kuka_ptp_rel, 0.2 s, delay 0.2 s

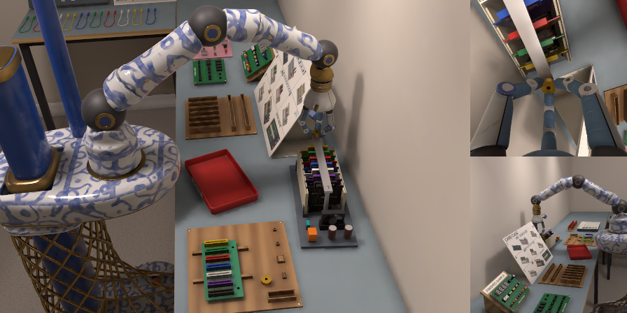R joints -9 51 -1 67 1 62 -117, 638 91 145, 0 0 -100, -58 82 1, 19, tips 0 -18 146, 15 10 145, -14 9 145. Torso joints 576. Base. Camera 320 -1063 1003, 5 78 -63, 100 -9 -3

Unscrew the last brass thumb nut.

PTP_REL {A1 0.79, A2 0.11, A3 1.64, A4 -0.10, A5 -1.48, A6 0.16, A7 -6.50}
GRIP(4.1)
SET_index({index_x -0.5, index_y -1.4, index_z -1.3})
